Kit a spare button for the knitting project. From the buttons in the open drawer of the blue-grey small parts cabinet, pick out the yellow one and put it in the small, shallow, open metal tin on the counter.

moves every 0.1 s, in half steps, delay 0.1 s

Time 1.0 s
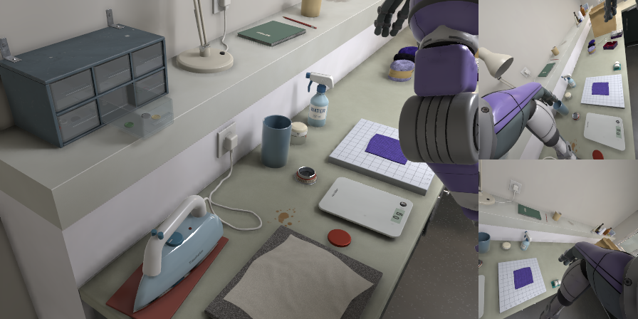C534 R650559499500600500483500599096t515488623i521606624m504606625r487607622e708562466 L579568449500600500517500401096t515512623i521394624m504394625r487393622e568573376

hold
L490502500
L476506499502496501500
L451512499502492501500
L430520498502490504500
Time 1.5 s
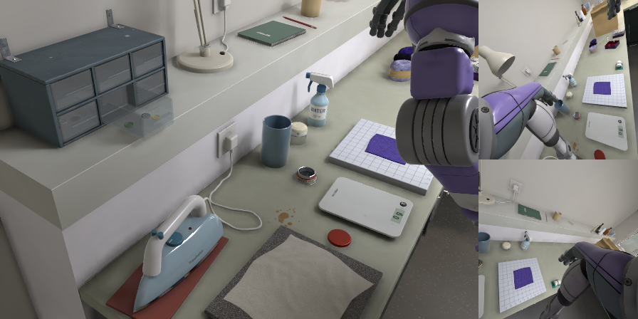C534 R650559499500600500483500599096t515488623i521606624m504606625r487607622e708562466 L576569449499600501519501402096t515512623i521394624m504394625r487393622e567574376

L414524499502490504500
L404526499504488505500
L404524499502486507500
L404524499502486507500
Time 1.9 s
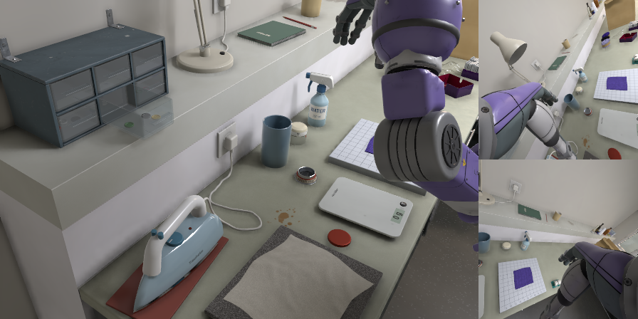C534 R649559499500600500483500599096t515488623i521606624m504606625r487607622e708562466 L558574449497600503526503404096t515512623i521394624m504394625r487393622e562581375

L401526499502488507500
L401526499504488505500
L403526500504486505500
L403526500502486507500
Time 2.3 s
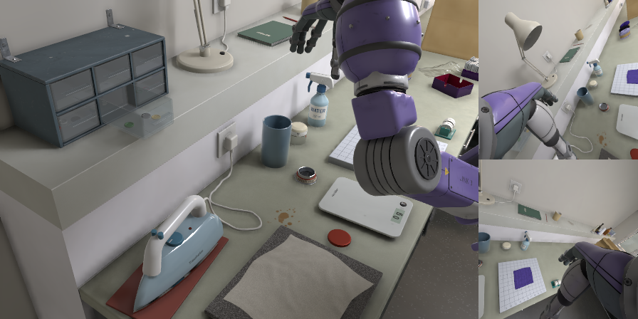C534 R649559499500600500483500599096t515488623i521606624m504606625r487607622e708562466 L537579449493600504535506407096t515512623i521394624m504394625r487393622e556588377

L403526500502488507500
L403524500502488507500
L403526500502486507500e490512510
L404526499502486507500e492508511
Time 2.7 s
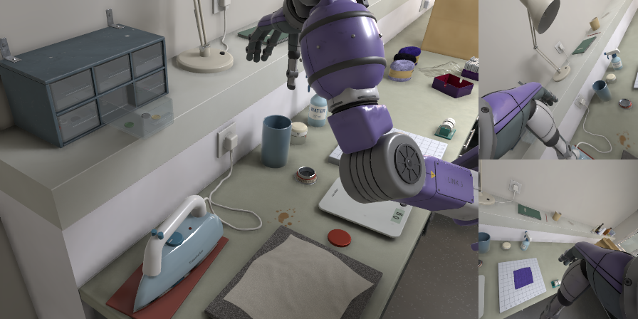C534 R649559499500600500483500599096t515488623i521606624m504606625r487607622e708562466 L517584449489599505543510410096t515512623i521394624m504394625r487393622e553593379

L401526499504486505500
L403526503504488505500
L404528506502488507500
L405530507502486507500
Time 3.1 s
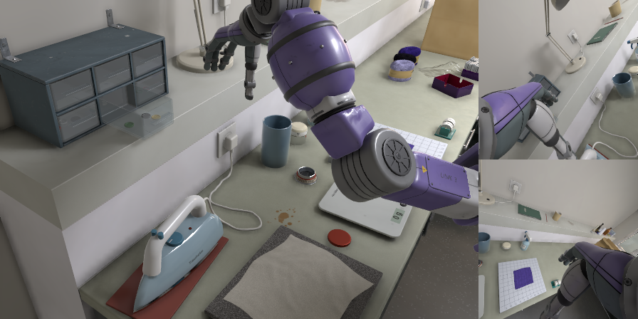C534 R649559499500600500483500599096t515488623i521606624m504606625r487607622e708562466 L496590449486599506551513415096t515512623i521394624m504394625r487393622e551594383

L404532511504486505500
L404536519504488505500
L409538525502490507500
L415538527502490507500
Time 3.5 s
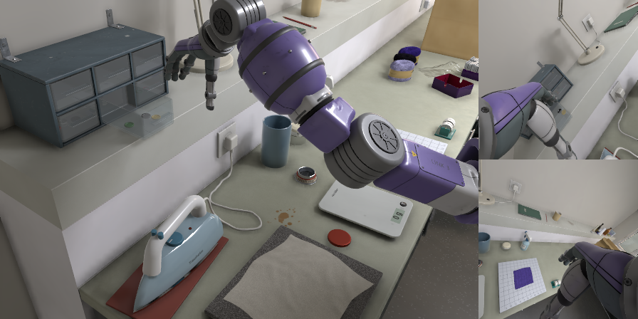C534 R650559499500600500483500599096t515488623i521606624m504606625r487607622e708562466 L477597452482598506558516420096t515512623i521394624m504394625r487393622e549593391

L435530524504492505500
L454524518
L476510512503498502500
L488502506
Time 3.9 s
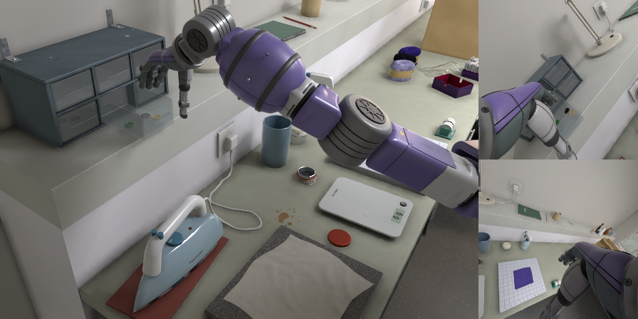C534 R649559499500600500483500599096t515488623i521606624m504606625r487607622e708562466 L465604456479598507561518423096t515512623i521394624m504394625r487393622e548592405

hold
hold
L500502503499500502500
L498514503498504503500
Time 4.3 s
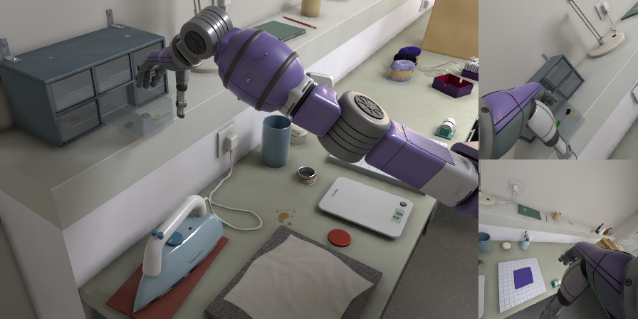C534 R650559499500600500483500599096t515488623i521606624m504606625r487607622e708562466 L464603456479597507561519423096t515512623i521394624m504394625r487393622e549592408

L495528504498510503500
L495546504497510500500
L496556502497508498500
L497556500498506496500
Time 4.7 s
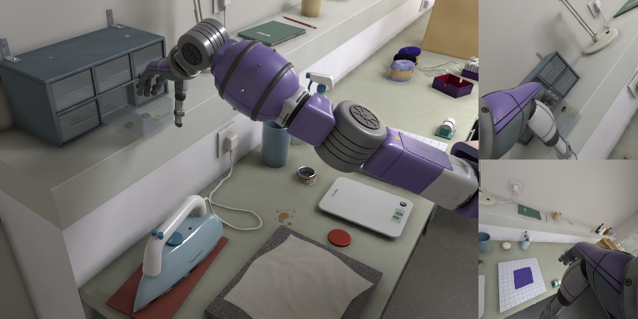C534 R650559499500600500483500599096t515488623i521606624m504606625r487607622e708562466 L463610457478597506557518420096t515512623i521394624m504394625r487393622e547595406

L497546498498502496500
L498534499498500496500
L499526502
L500520503498502499500
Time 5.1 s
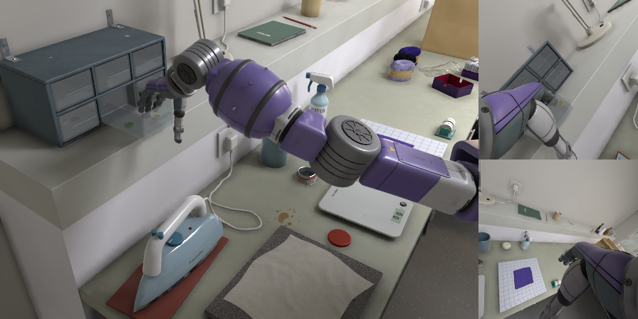C534 R650559499500600500483500599096t515488623i521606624m504606625r487607622e708562466 L462619457481598505556515418096t515512623i521394624m504394625r487393622e545600403

L502516501498500499500
L501508498497496500500
L501502496496490499500
L502498494494482498500
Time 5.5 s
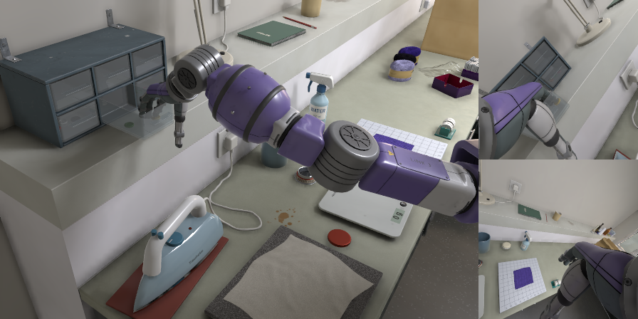C534 R650559499500600500483500599096t515488623i521606624m504606625r487607622e708562466 L463622457481598504557514419096t515512623i521394624m504394625r487393622e544602401

L504498495491476498500
L504498495494472501500
L505500496498468503500e504492478
L504502498499466504500
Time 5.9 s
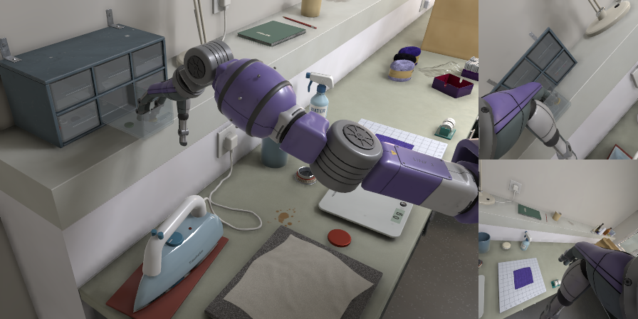C534 R650559499500600500483500599096t515488623i521606624m504606625r487607622e708562466 L463621455481598497570511430096t515512623i521393624m504394625r487393622e545601399

L504502498499466504500i500502501
L502504501500466503500
L500502500500466503500
L499502502499470502500
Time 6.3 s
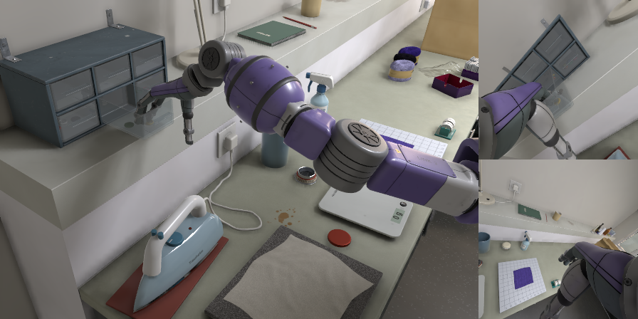C534 R650559499500600500483500599096t515488623i521606624m504606625r487607622e708562466 L464622455480598492585513449096t515512623i521394624m504394625r487393622e546599397

L499502502500474500500
L499502502500480500500
L497500500500486500500
L499494502502492501500
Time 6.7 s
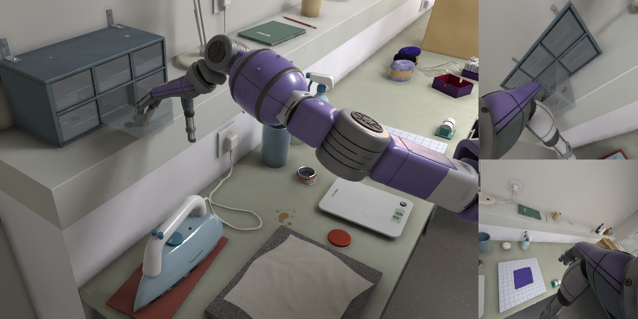C534 R650559499500600500483500599096t515488623i521606624m504606625r487607622e708562466 L464622455481597488592514464096t515512623i521394624m504394625r487393622e547595400

L498488503504494501500
L494490508508490503500i500499500
L489496514511484508500
L486500522516476512500
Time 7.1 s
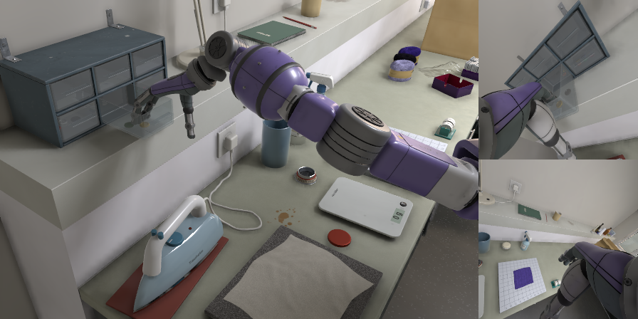C534 R650559499500600500483500599096t515488623i521606624m504606625r487607622e708562466 L463620456480597491594517472096t515512623i521395624m504394625r487393622e548594402

L484504525518474513500
L483508527520472513500
L483510523520474513500
L484512518516478512500
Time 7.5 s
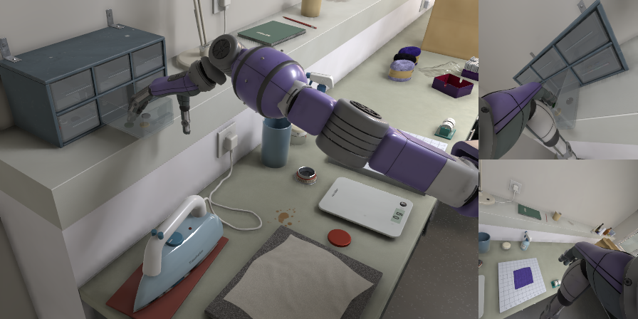C534 R650559499500600500483500599096t515488623i521606624m504606625r487607622e708562466 L459621462472596499596528493096t515512623i521395625m504394625r487393622e548593406

L488514513511484508500
L494514508
L499514504
L503508502501504498500
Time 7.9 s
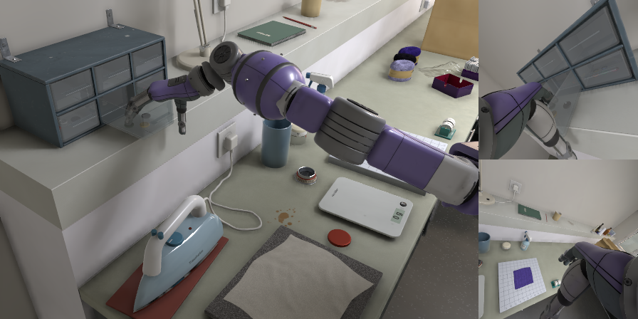C534 R650559499500600500483500599096t515488623i521606624m504606625r487607622e708562466 L457624464467594503594533504096t515512623i521396625m504394625r487393622e548594409

L506502505504508498500
L510500507508510496500
L513498510511512496500
L512498511516510495500
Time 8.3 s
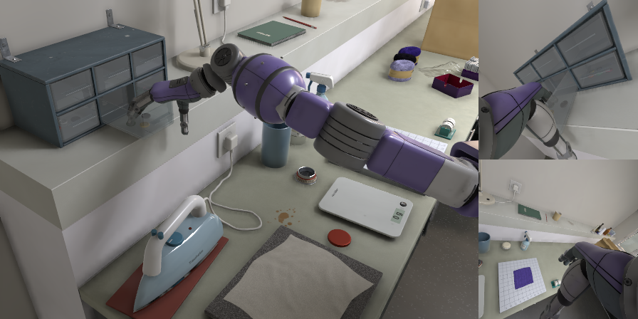C534 R650559499500600500483500599096t515488623i521606624m504606625r487607622e708562466 L458624466469595508595531500096t515512623i521396625m504392625r487393622e547595406

L510498510519508494500
L507498508515504496500m500502501
L504500505510502497500
Lm500503501
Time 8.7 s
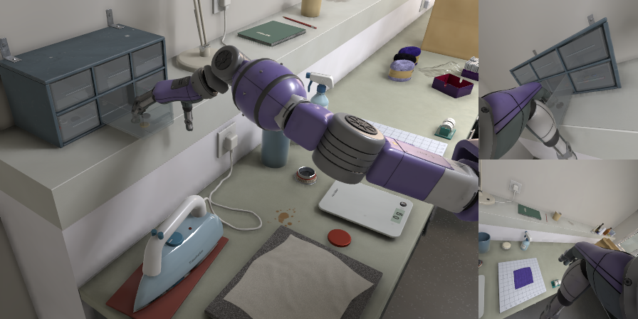C534 R650559499500600500483500599096t515488623i521606624m504606625r487607622e708562466 L460623468472594520596529499096t515512623i521396625m504392625r487393622e546598401

L502502501
hold
Lm500504500
L500500500
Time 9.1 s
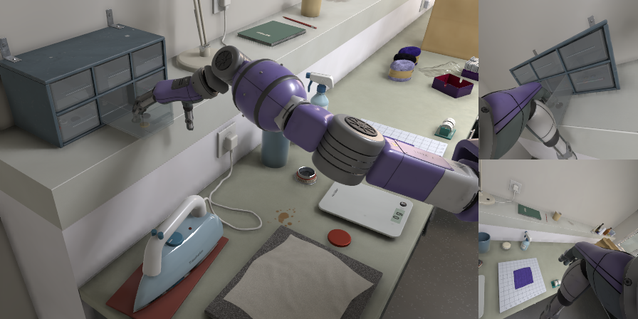C534 R650559499500600500483500599096t515488623i521606624m504606625r487607622e708562466 L461623468472594521596529499096t515512623i521396625m504392625r487393622e546598401

L502492497498502496500
L505484494495502494500
L511482486489504492500
L518486479481508489500m500498500
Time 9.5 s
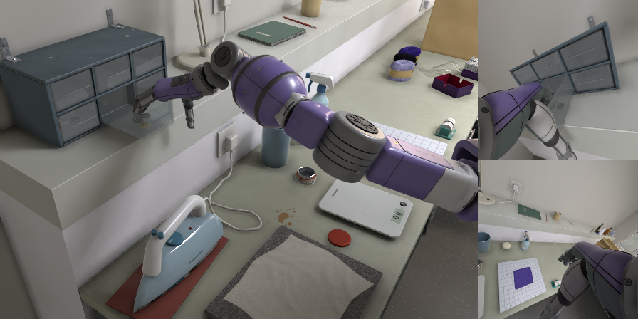C534 R649559499500600500483500599096t515488623i521606624m504606625r487607622e708562466 L461621467475595519597526497096t515512623i521396625m504396625r487393622e546597401

L519494477481508486500
L517500480482506487500
L510508490489504492500
L504510495
